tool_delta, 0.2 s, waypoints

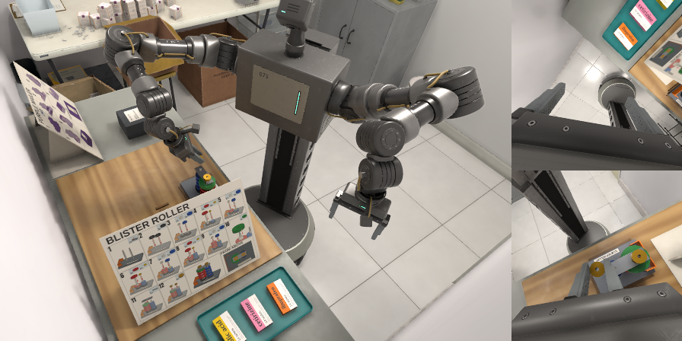R -131 925 867, 54 82 19, 33 0 -94, 26. L 320 775 513, 0 100 0, -86 0 50, 110. Base. Camera 1090, 6 75 66, 100 -8 0

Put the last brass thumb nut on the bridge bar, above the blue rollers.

R499527494500500500474 L500500500 B500500500
